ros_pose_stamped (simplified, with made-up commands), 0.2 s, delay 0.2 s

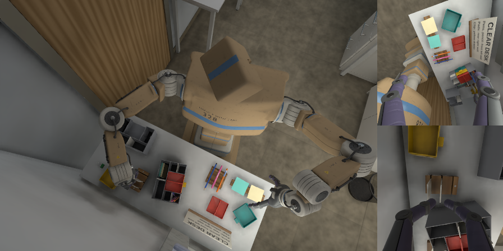R 460 -362 155, 0 1 -100, -98 20 0, 15, tips 0 -16 146, 0 16 147. L 370 212 384, -9 -27 -96, 90 -43 3, 126, tips 0 75 146, 0 -74 147. Base. Camera 464 -69 1316, -29 -8 -95, -26 97 0
right_pose: {position: {x: 0.4595, y: -0.3617, z: 0.1547}, orientation: {x: -0.632, y: 0.775, z: 0.001, w: 0.002}}
right_gripper: {position: 0.0153}
right_thumb: {thumb_x: 0.0000, thumb_y: -0.0163, thumb_z: 0.1463}
right_index: {index_x: 0.0000, index_y: 0.0156, index_z: 0.1470}
left_pose: {position: {x: 0.3700, y: 0.2120, z: 0.3839}, orientation: {x: 0.838, y: 0.526, z: -0.112, w: 0.089}}
left_gripper: {position: 0.1261}
left_thumb: {thumb_x: 0.0000, thumb_y: 0.0746, thumb_z: 0.1460}
left_index: {index_x: 0.0000, index_y: -0.0740, index_z: 0.1466}
base: {forward: 0.0000, left: 0.0000, turn_left: 0.000}

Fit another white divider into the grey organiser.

right_pose: {position: {x: 0.4589, y: -0.3632, z: 0.1518}, orientation: {x: -0.632, y: 0.775, z: 0.004, w: -0.003}}
right_index: {index_x: 0.0000, index_y: 0.0155, index_z: 0.1470}
left_pose: {position: {x: 0.3703, y: 0.2123, z: 0.3837}, orientation: {x: 0.838, y: 0.526, z: -0.112, w: 0.089}}
base: {forward: 0.0000, left: 0.0001, turn_left: 0.001}
